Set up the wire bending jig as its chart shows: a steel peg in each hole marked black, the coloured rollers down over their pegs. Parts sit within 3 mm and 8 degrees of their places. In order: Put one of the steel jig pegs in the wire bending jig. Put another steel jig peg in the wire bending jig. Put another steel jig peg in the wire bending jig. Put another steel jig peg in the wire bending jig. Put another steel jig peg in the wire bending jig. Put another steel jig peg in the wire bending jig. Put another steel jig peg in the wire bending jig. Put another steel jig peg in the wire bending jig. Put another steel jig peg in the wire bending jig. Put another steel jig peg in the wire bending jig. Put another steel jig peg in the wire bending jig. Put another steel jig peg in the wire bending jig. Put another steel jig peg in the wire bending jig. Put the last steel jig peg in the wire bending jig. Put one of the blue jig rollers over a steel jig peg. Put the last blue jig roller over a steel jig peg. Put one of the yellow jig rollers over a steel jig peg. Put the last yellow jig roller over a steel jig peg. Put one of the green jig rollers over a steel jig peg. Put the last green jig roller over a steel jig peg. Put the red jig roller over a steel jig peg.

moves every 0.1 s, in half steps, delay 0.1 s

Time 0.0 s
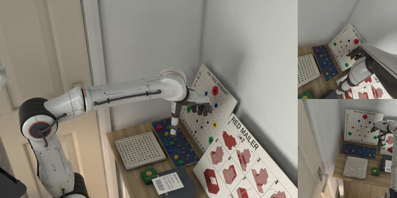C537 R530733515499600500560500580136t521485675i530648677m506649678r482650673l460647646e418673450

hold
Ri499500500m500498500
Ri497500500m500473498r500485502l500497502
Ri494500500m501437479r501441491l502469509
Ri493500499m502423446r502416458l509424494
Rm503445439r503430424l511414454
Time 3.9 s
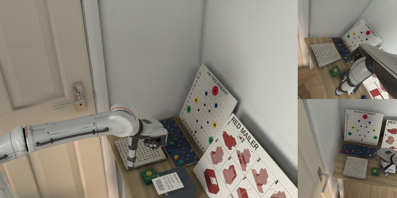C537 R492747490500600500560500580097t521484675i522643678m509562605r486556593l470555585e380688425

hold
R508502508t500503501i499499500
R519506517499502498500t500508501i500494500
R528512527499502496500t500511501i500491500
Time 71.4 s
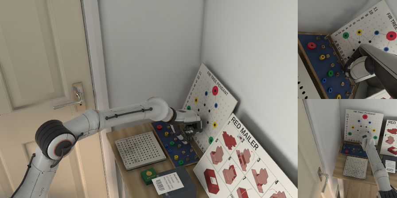C537 R537782541523597489569492572000t521555677i523577678m509561602r486557591l470556582e424700457

Rt501507498m500500495r500500496l501501496
R500492498i501493498r500500496
R500484498m500500496r500501496l500501497
R498476500m500501496r500501496l500501497
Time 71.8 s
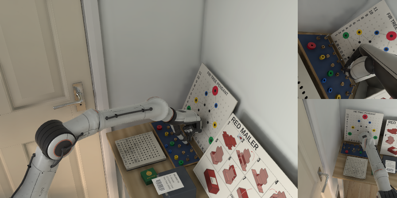C537 R537781540523597489569492572000t521556676i523577678m509561596r486557586l470557577e424700456

R494472499
R481472493m500501497r499501498l500501498
R464476487
R439484481m500501498r499502498
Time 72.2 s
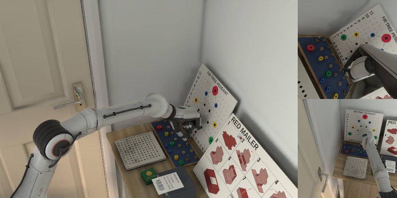C537 R533776539523597489569492572000t521556676i523577678m509562592r486558583l469558574e420697454

R419492476
R408496473
R402498472
R400500470
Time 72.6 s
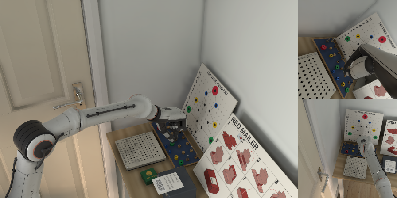C537 R516775535524596489569491572000t521556676i523577678m509563591r486560581l469559574e406690444

R400500470
R400500472
R404500473
R418506474
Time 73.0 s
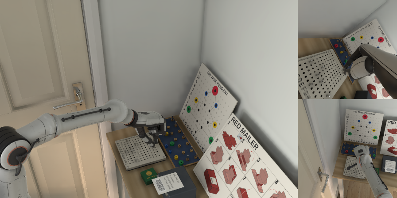C537 R492775528525596490569490572000t521556676i523577678m509563591r486560581l469559574e392687432

R439514481
R465520490
R484520496
R496512499
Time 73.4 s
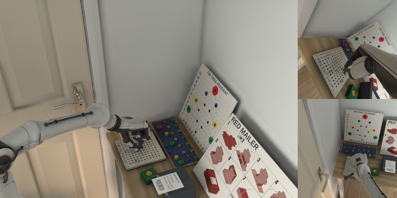C537 R483779525524596489569491572000t521556676i523577678m509563591r486560581l469559574e388687427

R500504498
hold
hold
hold
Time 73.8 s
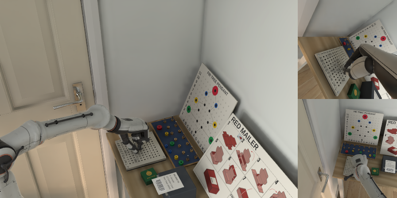C537 R483779525523597489569492572000t521556676i523577678m509563591r486560581l469559574e389687427

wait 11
R502500500
R502502499
R502506499
R502506499
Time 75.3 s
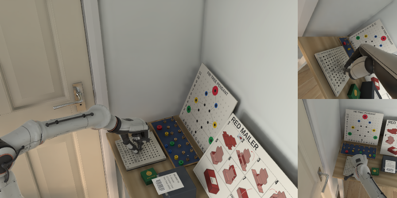C537 R484780525523597489569492572000t521556676i523577678m509563591r486560581l469559574e389687428

R504506499
R502504499
R500504498
R498504500
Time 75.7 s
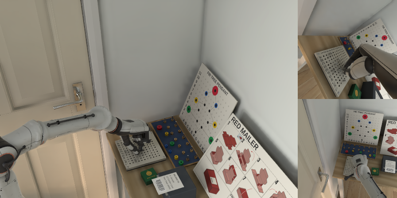C537 R484781525523597489569492572000t521556676i523577678m509563591r486560581l469559574e389687428

R498504500
R498504500
R500502498
hold
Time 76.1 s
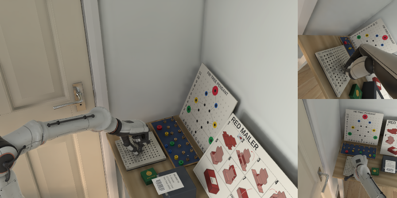C537 R484782525523597489569492572000t521556676i523577678m509563591r486560581l469559574e390687429

hold
hold
R500500500t501503499i501496499
R500502500t500501500i500499500
Rt500499500i500501500
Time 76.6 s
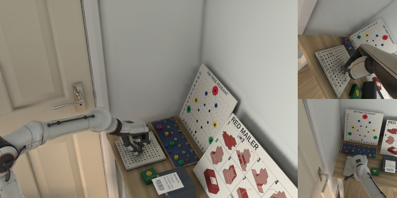C537 R484783525523597489569492572000t522555677i523577679m509563591r486560581l469559574e390687429

R499498498t500498500i500502500
R499492498t500498500
R500482498t500497500i499503500
R500474498t500496500i499506500m500499504r500499502l500499502
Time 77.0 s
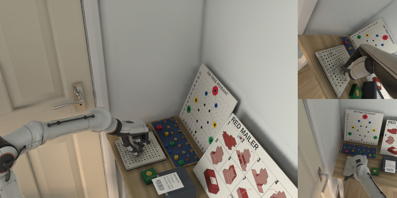C537 R484782525523597489569492572000t521553677i523579679m509563591r486560581l469559574e389687428

R502470500t500499500i499503500m500497506l500500504
R513472515502500500500t500498500i499503500m499499510r500498509l500500505
R528478529i500501500l500500505
R548488549501500502500m500501506r500500505l501497505
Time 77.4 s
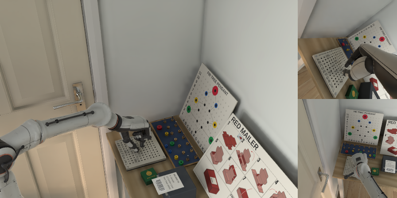C537 R487775528523597489569492572001t521550677i522583678m509561601r486557589l469558579e391687430

R562494567503500503500r500500503l501497505
R570500575503500503500m500500503r500500503
R576498578504500501500
R576498578506500501500
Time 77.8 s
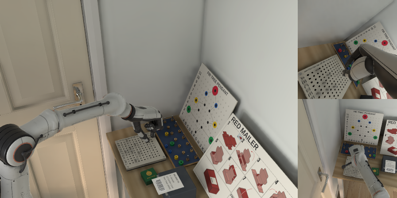C537 R500775542520597490569493572002t521549677i523584678m509562604r486557593l469555584e405691447

R574498578r500500501
R576498578506500499500
R574498576506500499500
R564498565506500499500
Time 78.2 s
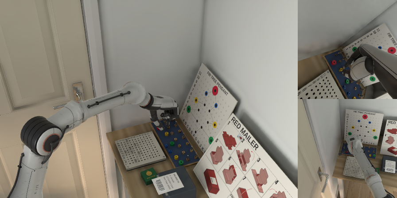C537 R518775562517598492570494572002t521550677i523584678m509562605r486557594l469555584e420701463

R549500551506500499500
R531502532
R517506516
R507504506
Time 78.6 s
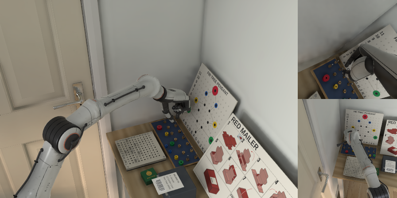C537 R526776571516598494570493571002t521550677i523584678m509562605r486557594l469555584e427708470

hold
hold
hold
hold
